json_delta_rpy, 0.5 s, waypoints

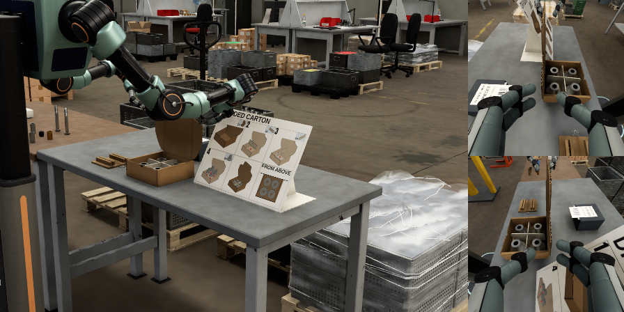R 574 -172 1056, 0 79 -62, 100 0 0, 29, tips 0 -24 145, 12 23 147, -12 23 147. L 575 174 1057, -1 -79 -61, -100 1 0, 29, tips 0 24 145, 12 -23 147, -12 -23 147. Base. Camera -912 -1760 1548, 69 67 -28, 70 -71 1

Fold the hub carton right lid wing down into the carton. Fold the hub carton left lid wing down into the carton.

{"right": {"position": {"x": 7.2, "y": 21.2, "z": -15.0}, "rotation": {"roll": 0.3, "pitch": 0.3, "yaw": 0.0}, "grip": 0.16, "thumb": {"thumb_x": 0.0, "thumb_y": 4.0, "thumb_z": 0.0}, "index": {"index_x": 0.0, "index_y": -5.0, "index_z": 0.0}, "middle": {"middle_x": 0.0, "middle_y": -5.0, "middle_z": 0.0}}, "left": {"position": {"x": -0.2, "y": -21.2, "z": -15.0}, "rotation": {"roll": 0.2, "pitch": -0.1, "yaw": 0.1}, "grip": 0.16, "thumb": {"thumb_x": 0.0, "thumb_y": -5.0, "thumb_z": 0.0}, "index": {"index_x": 0.0, "index_y": 5.0, "index_z": 0.0}, "middle": {"middle_x": 0.0, "middle_y": 5.0, "middle_z": 0.0}}, "base": {"forward": 0.1, "left": -0.1, "turn_left": 0.0}}
